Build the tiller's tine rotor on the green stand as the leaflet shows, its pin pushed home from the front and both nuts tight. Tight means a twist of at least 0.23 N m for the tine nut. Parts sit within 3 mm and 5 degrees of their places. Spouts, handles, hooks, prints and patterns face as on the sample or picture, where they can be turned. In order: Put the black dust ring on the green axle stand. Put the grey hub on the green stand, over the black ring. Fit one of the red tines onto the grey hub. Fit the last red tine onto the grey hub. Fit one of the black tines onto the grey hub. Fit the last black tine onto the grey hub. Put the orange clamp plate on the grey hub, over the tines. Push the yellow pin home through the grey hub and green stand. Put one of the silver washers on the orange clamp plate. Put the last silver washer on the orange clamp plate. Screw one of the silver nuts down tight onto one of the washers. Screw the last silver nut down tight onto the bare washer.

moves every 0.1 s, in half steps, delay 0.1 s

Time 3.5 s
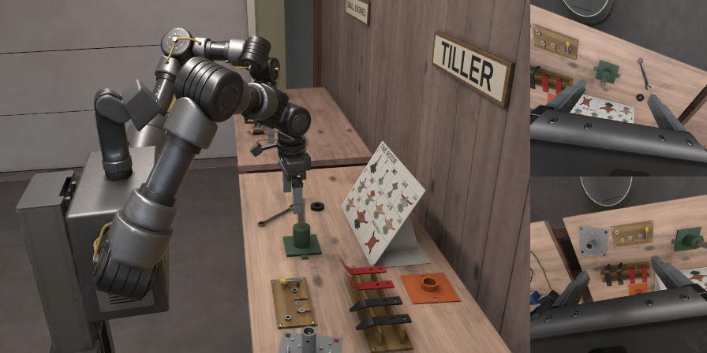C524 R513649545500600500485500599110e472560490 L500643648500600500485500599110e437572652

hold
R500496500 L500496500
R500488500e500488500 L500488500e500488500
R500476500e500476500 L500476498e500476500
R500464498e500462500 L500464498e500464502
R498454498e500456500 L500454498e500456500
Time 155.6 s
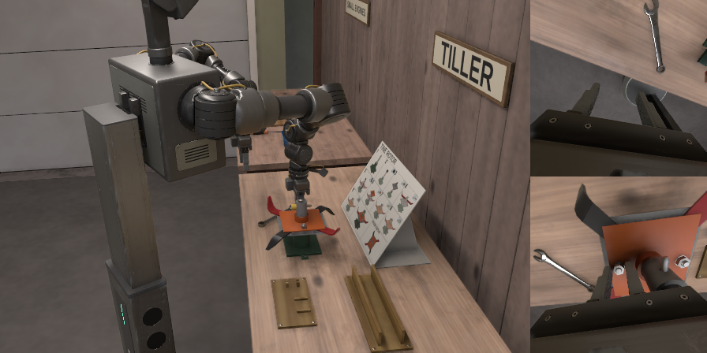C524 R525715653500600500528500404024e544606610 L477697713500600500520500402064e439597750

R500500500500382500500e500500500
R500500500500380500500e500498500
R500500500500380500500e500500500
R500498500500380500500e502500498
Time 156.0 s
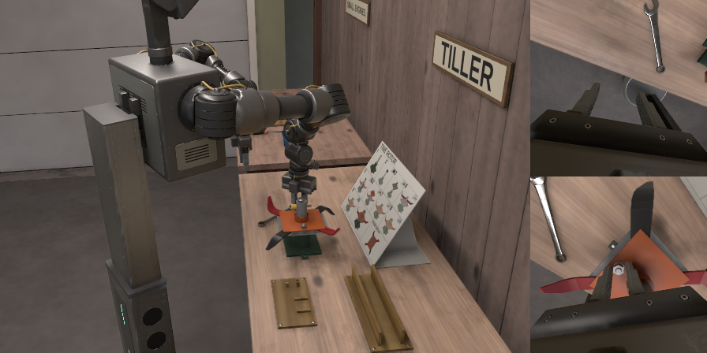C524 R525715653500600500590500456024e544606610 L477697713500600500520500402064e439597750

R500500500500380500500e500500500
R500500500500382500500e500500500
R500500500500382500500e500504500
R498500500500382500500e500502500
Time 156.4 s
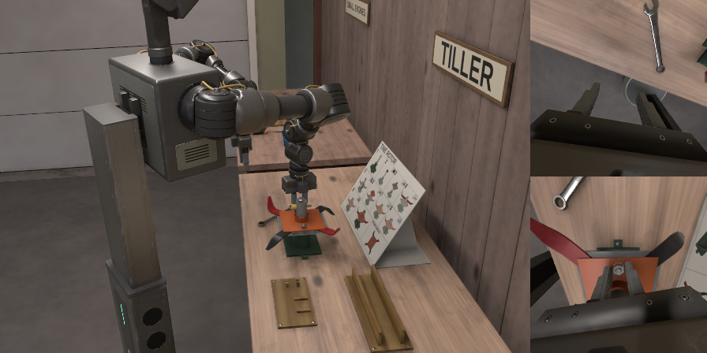C524 R525715653500600500593500537024e544606610 L477697713500600500520500402064e439597750

R500500498500384500500e502500498
R500498500500402500500
R500500500500428500483e498498502
R500500500500460500500
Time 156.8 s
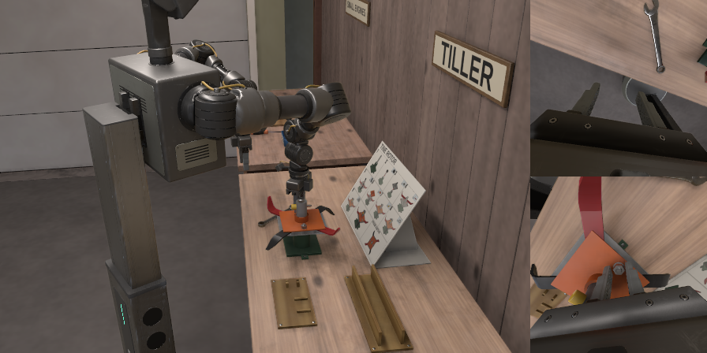C524 R525715653500600500544500590024e545606610 L477697713500600500520500402064e439597750

hold
hold
hold
hold
hold
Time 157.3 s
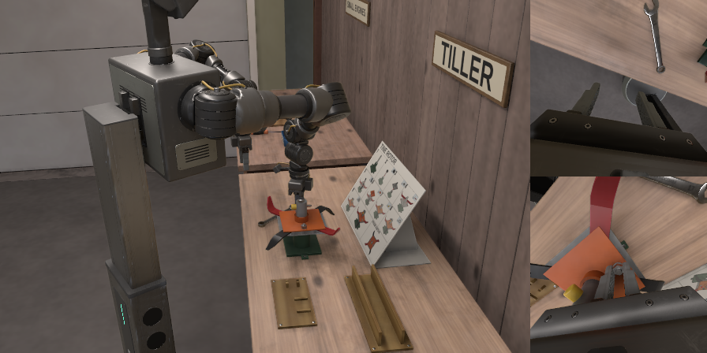C524 R525715653500600500533500594016e544606610 L477697713500600500520500402064e439597750

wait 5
R500498498500546500500
R500498498500594500500
R500498498500618500500
R500498498500620500500
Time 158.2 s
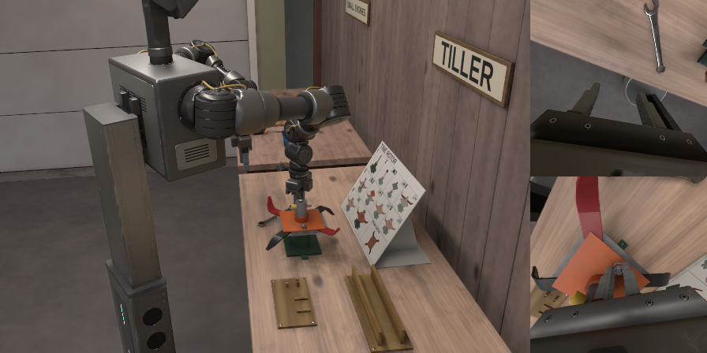C524 R525715653500600500568500573016e545610607 L477697714500600500520500402064e439597750

R500498498500618500500
R500498498500618500500
R500498498500620500500
R500498498500618500500
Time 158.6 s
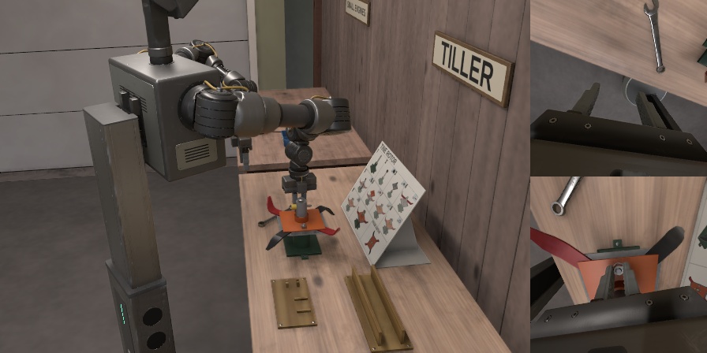C524 R525715653500600500600500509016e546615604 L477697713500600500520500402064e439597750

R500498498500620500500
R500498498500618500500e500516492
R500498498500620500500e501506496
R500498498500620500500e501494504
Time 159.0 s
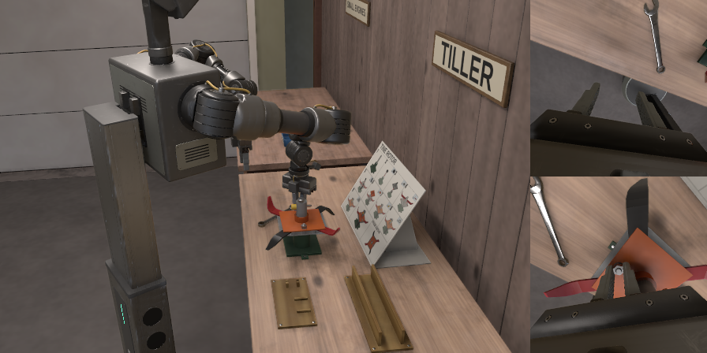C524 R525715653500600500573500432016e546621602 L477697713500600500520500402064e439597750

R500498498500618500500e500496502
R500498498500618500500e500496502
R500498498500618500500e500502500
R500498498500618500500e500500500
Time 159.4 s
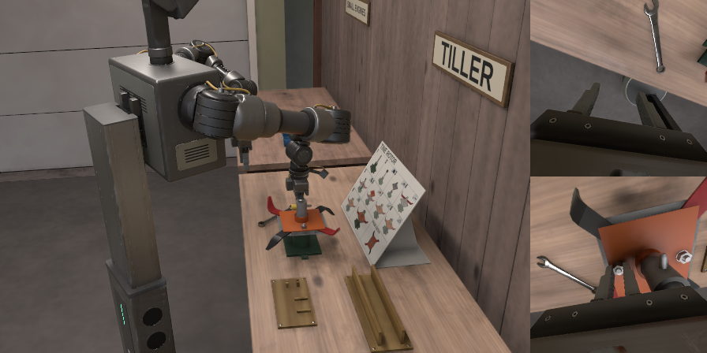C524 R525715653500600500488500401016e546621602 L477697713500600500520500402064e439597750

R500498498500620500500e500500500
R500498498500620500500e498500502
R500498498500620500500e499498504
R500498498500620500500e500500500
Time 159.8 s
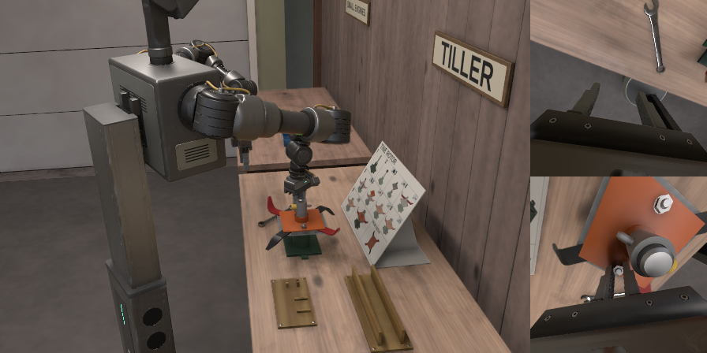C524 R525715653500600500425500434016e546621602 L477697713500600500520500402064e439597750

R500498498500620500500e500496502
R500498498500620500500
R500498498500620500500e500500500
R500498498500616500500e500502500
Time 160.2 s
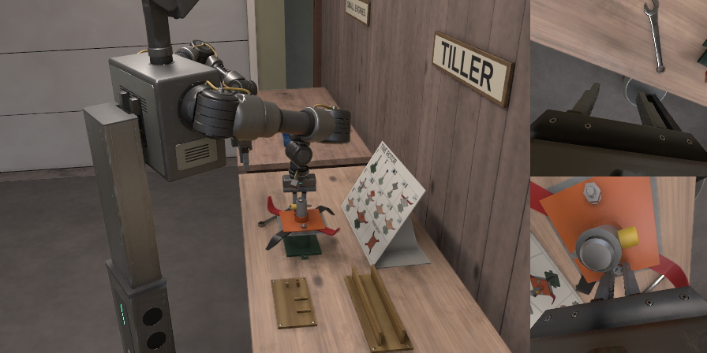C524 R525715653500600500401500512016e546621601 L477697713500600500520500402064e439597750

R500498498500594500500
R500498498500570500510
R500498498500540500508
hold
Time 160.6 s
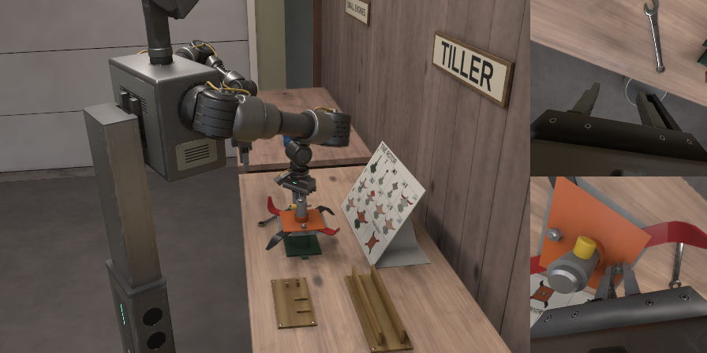C524 R525715653500600500430500571016e545623601 L477697714500600500520500402064e439597750

hold
R500500500500492500500
R500500500500454500500
R500500500500410500500e502474512
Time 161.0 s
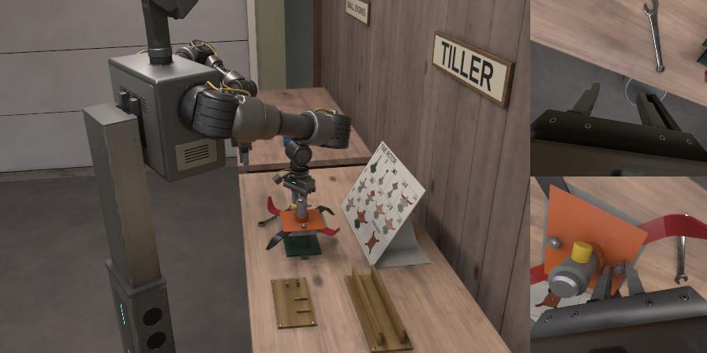C524 R525715652501600500434500575024e545624601 L477697713500600500520500402064e439597750

R500500500500386500500
R500498500500382500500
R498500500498380500500
R500500500498382500500e498466519
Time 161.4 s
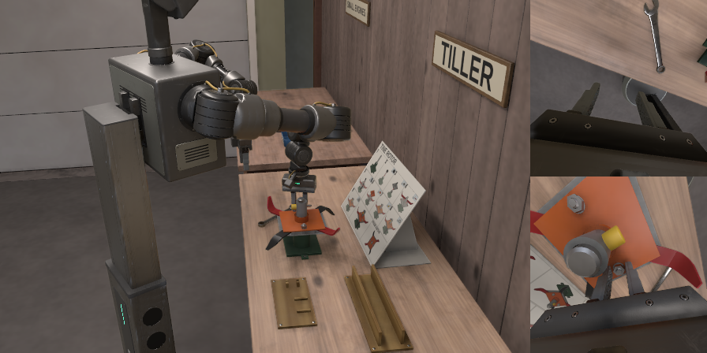C524 R525715653500600500401500514024e546618603 L477697713500600500520500402064e439597750

R500500500500380500500
R500498500500380500500
R500500500500382500500e495466517
R500500500500380500500
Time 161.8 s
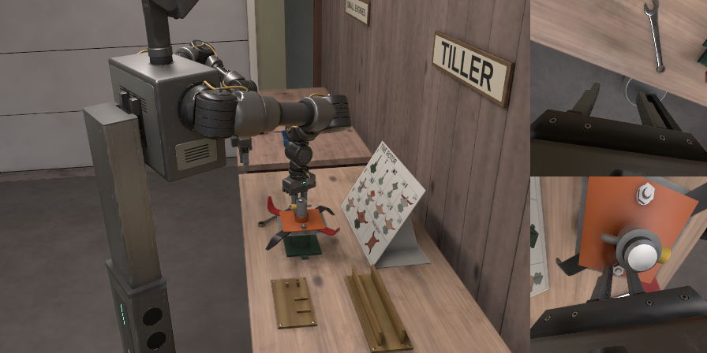C524 R525715653500600500430500428024e545610607 L477697713500600500520500402064e439597750

R500500500500380500500e496476511
R500498500500380500500
R500498500500382500500e499496504
R500498498500382500500e502500498
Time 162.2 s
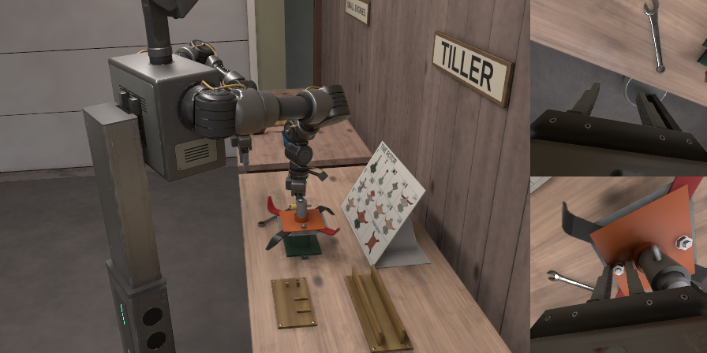C524 R525715653500600500497500400024e545607609 L477697713500600500520500402064e439597750

R500502498500380500500e502504498
R502500500500380500500e500502500
R500500500500382500500e500500500
R498498500500382500500e500498500
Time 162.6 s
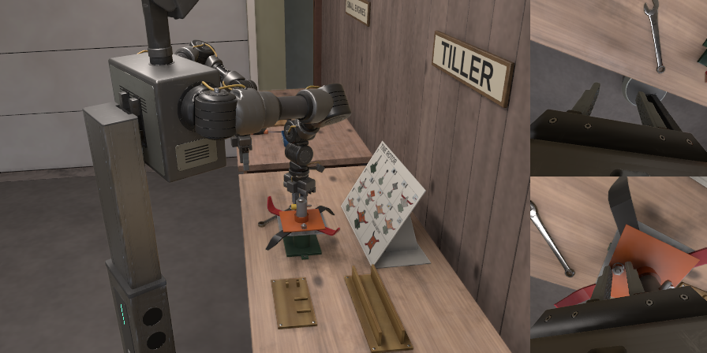C524 R525715653500600500572500431024e545607609 L477697713500600500520500402064e439597750

R500500498500382500500e502500498
R500500500500380500500e500502500
R500500500500382500500e500500500
R500500500500380500500e500500500
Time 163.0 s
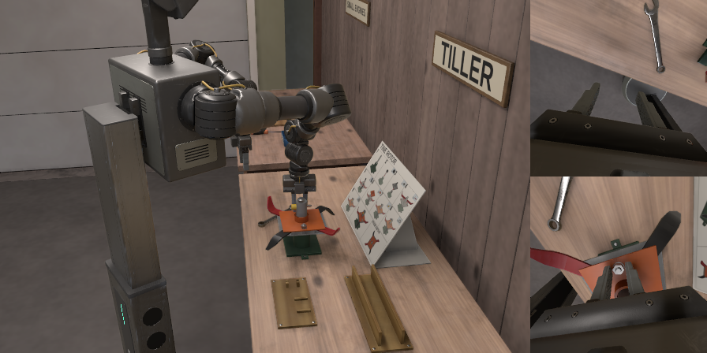C524 R525715653500600500600500506024e545607609 L477697713500600500520500402064e439597750

R500500500500380500500e500496500
R500498500500384500500e500500500
R498498500500404500500
R500500498500430500483e502502498
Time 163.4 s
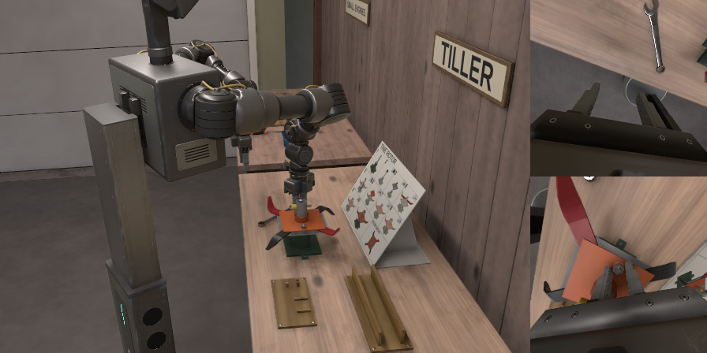C524 R525715653500600500562500578024e545606609 L477697713500600500520500402064e439597750

R500500500500462500500
R500502498500486500500
hold
hold
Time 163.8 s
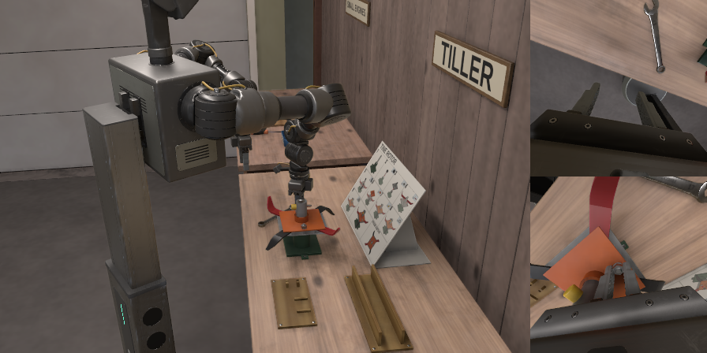C524 R525715653500600500534500594017e545607609 L477697713500600500520500402064e439597750

hold
hold
hold
R500500498500546500500
R500500498500592500500
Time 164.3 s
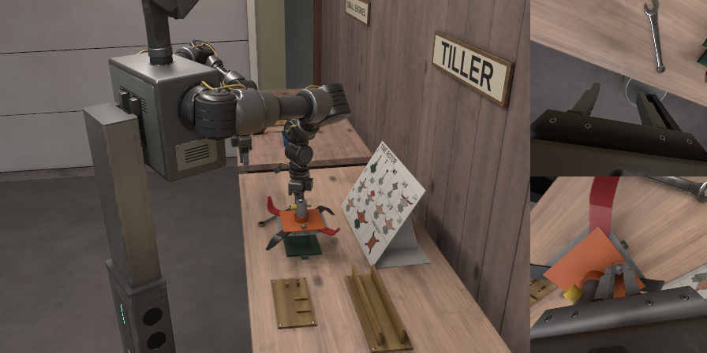C524 R525715653500600500536500593016e545607609 L477697713500600500520500402064e439597750

R500500498500616500500
R500500500500620500500
R500500500500620500500
R500500500500620500500
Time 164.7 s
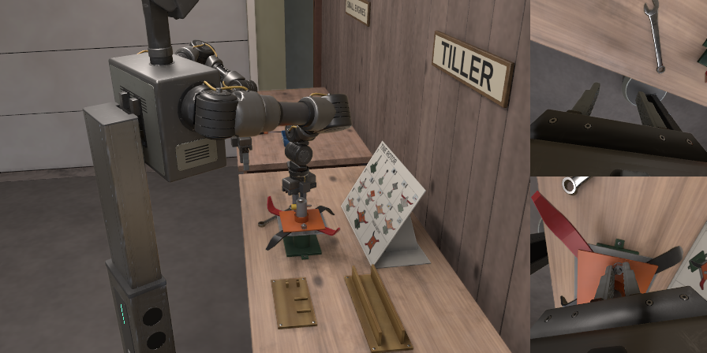C524 R525715653500600500596500529016e546614605 L477697713500600500520500402064e439597750

R500500500500618500500
R500500500500620500500
R500500500502620500500
R500500500502618500500e501510494
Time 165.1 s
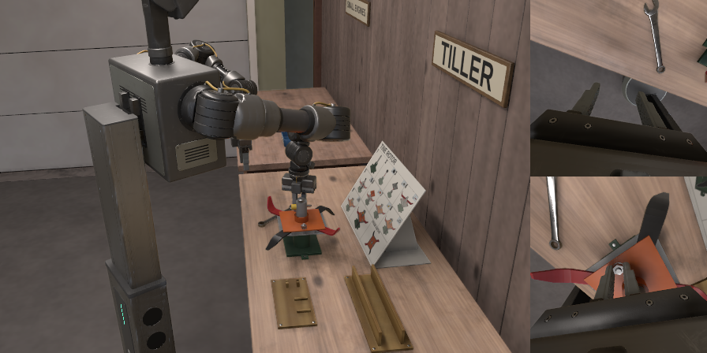C524 R525715653500600499591500458016e546619603 L477697713500600500520500402064e439597750

R500500500500620500500
R500500500500618500500e500498500
R500500500500618500500e500498500
R500500498500618500500e501492504
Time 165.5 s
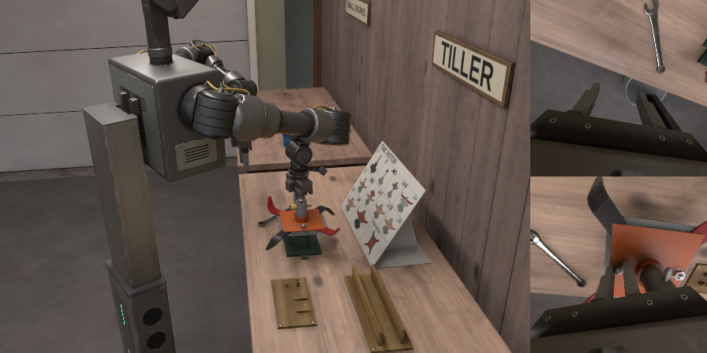C524 R525715653500600500530500404016e546622602 L477697713500600500520500402064e439597750

R500500498500620500500e500498502
R500500498500620500500e500502500
R500500498500620500500e500502500
R500500498500620500500e500504498
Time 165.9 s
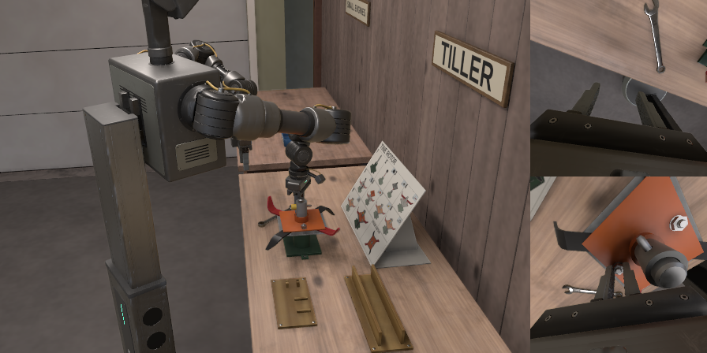C524 R525715653500600500440500420016e546621602 L477697713500600500520500402064e439597750

R500500498500620500500e500500500
R500500498500620500500e500504498
R500500498500620500500e500498502
R500500498500618500500e500500500
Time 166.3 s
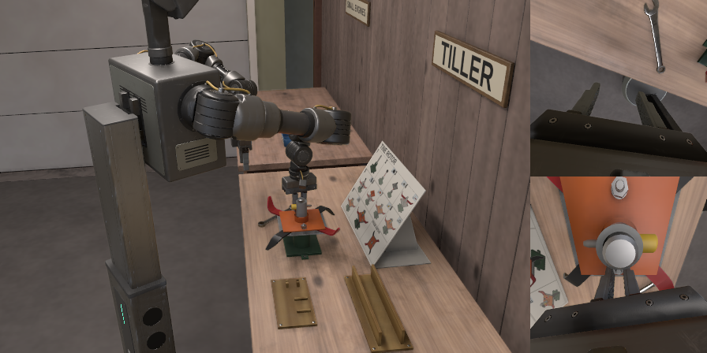C524 R525715653500600500400500491016e546621602 L477697713500600500520500402064e439597750

R500500498500620500500e500496502
R500500498500616500500
R500500498500596500500
R500500498500570500510
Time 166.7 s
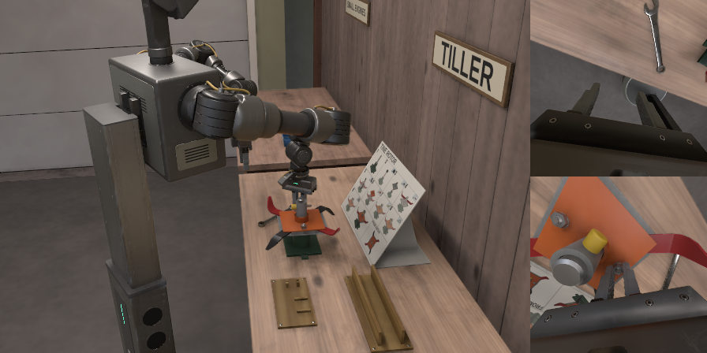C524 R525715653500600500419500558016e546622602 L477697713500600500520500402064e439597750

R500500498500538500508
R500500498500514500500
R498498500
R498498500500492500500
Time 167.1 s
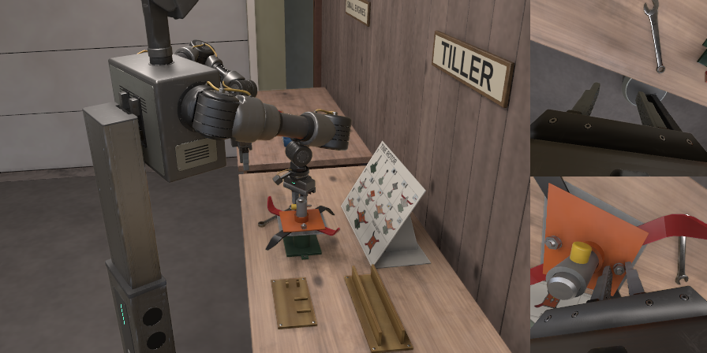C524 R525716652501600500435500576024e545624601 L477697713500600500520500402064e439597750

R500500500500454502500
R500500500500410502500e504472511
R500500500500386500500
R500498500500380500500
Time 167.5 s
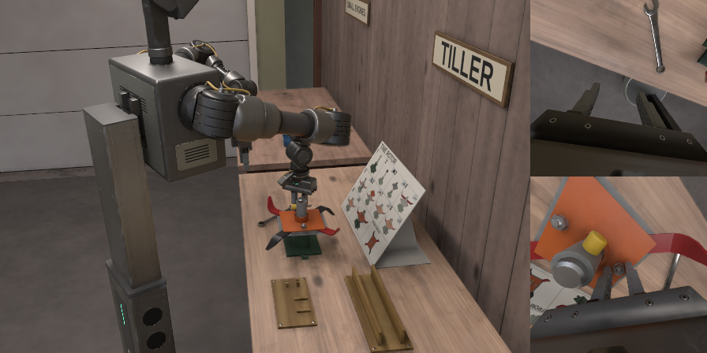C524 R525716653500600500410500544024e546622601 L477697713500600500520500402064e439597750

R500500500500382500500
R500498500500382500500e499468516
R500500498500380500500
R500498500500382500500
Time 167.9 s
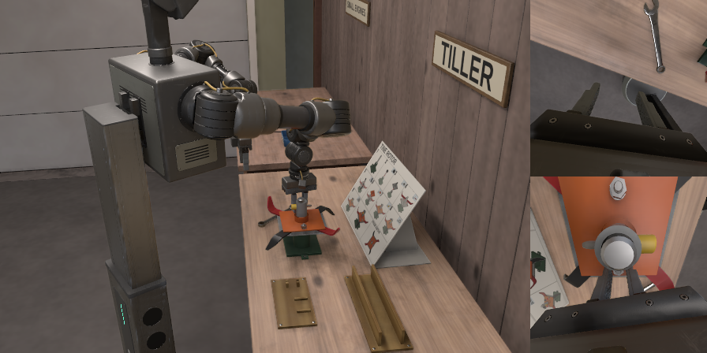C524 R525715653500600500407500463024e546616604 L477697713500600500520500402064e439597750

R500500500500382500500e495466517
R500500500500380500500
R500500500500380500500
R500500500500380500500e495484513
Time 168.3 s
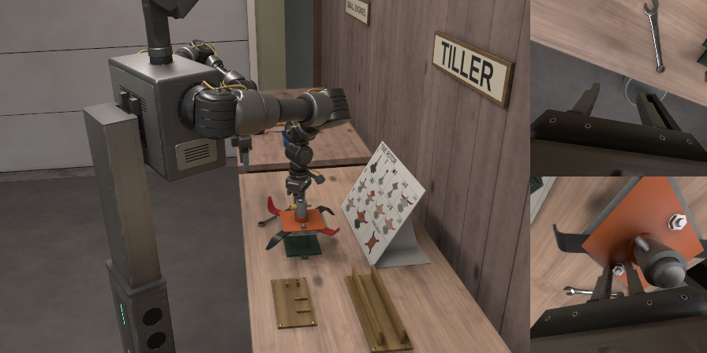C524 R525716653500600500466500406024e545609608 L477697713500600500520500402064e439597750

R500498500500382500500e499494504
R500498498500382500500e502500498
R500498498500380500500e502502498
R500500498500380500500e500502500
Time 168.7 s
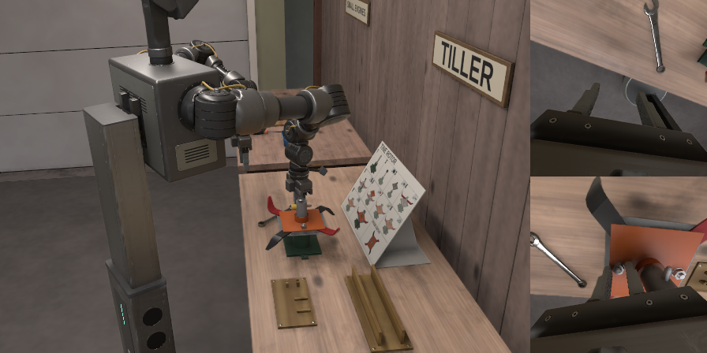C524 R525715653500600500546500411024e544607609 L477697713500600500520500402064e439597750

R500502500500380500500e500500500
R500500502500382500500e498500502
R500500500500380500500e500502500
R500498500500382500500e500498500
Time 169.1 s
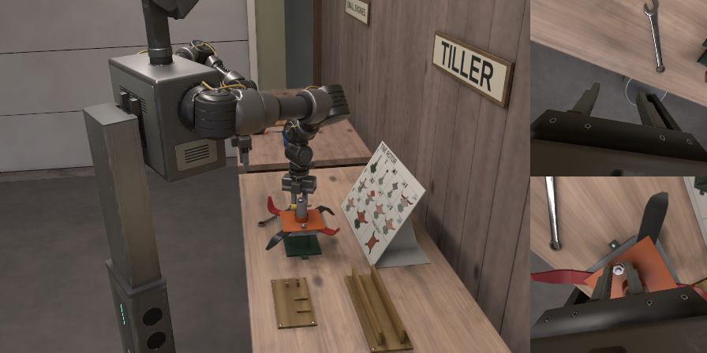C524 R525715653500600500597500475024e544607609 L477697713500600500520500402064e439597750

R500500498500382500500e502500498
R500500500500382500500e500502500
R500500500500380502500e502500498
R500498500500384500500e502500498
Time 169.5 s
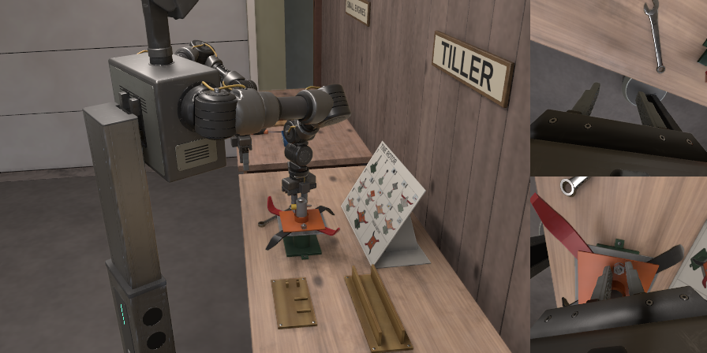C524 R525716653500600500583500555024e545607609 L477697713500600500520500402064e439597750

R500500498500404500500
R498500498500430500483
R500498500500460500500
R500500500
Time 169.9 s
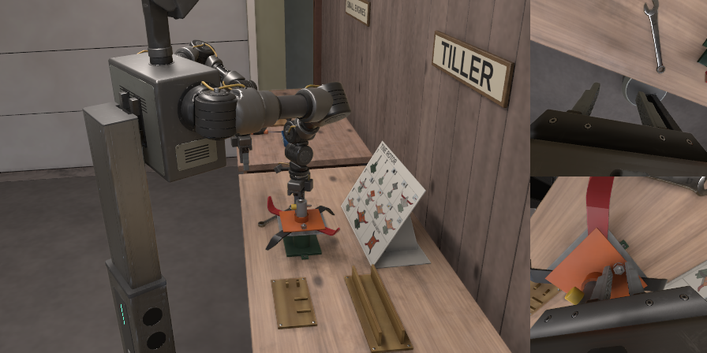C524 R525715653500600500536500593018e544606610 L477697713500600500520500402064e439597750

hold
R500500498500508500500
R500500498500550500500
R500502498500594500500
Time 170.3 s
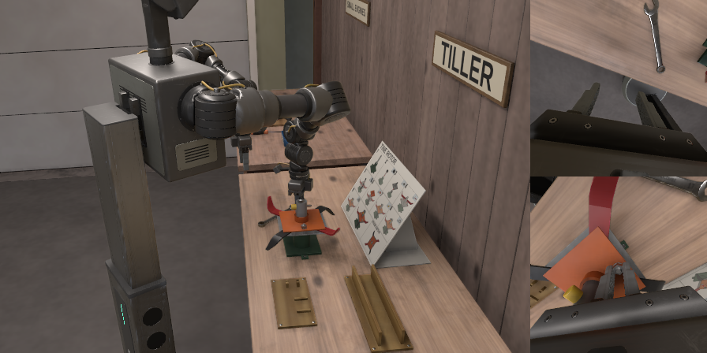C524 R525715653500600500538500593016e544605610 L477697713500600500520500402064e439597750

R500502498500618500500
R500502500500624500500
R500502500500626500500
R500502500500626500500
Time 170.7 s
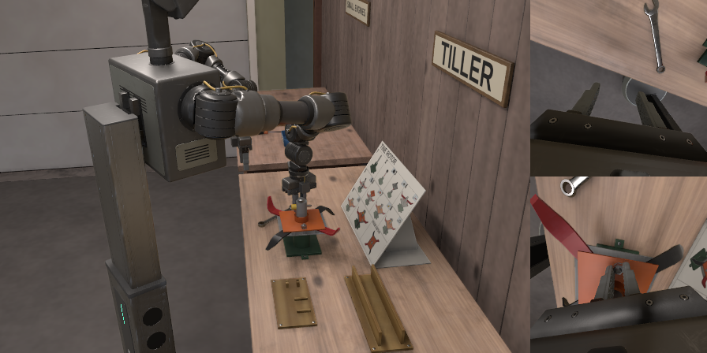C524 R525715653500600500597500526016e546613606 L477697713500600500520500402064e439597750

R500502500500626500500
R500502500500624500500
R500502500500626500500
R500502500502626500500e500520490
